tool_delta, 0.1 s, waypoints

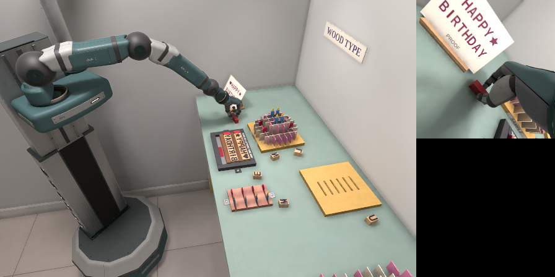R 89 802 1076, 8 99 -6, 89 -4 45, 4, tips 15 34 123, 16 61 124, 7 45 62. Base. Camera 824, -4 66 75, 100 5 0

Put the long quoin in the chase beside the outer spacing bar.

R499500492500500500496t501515495i502485495m500500501 B500500500
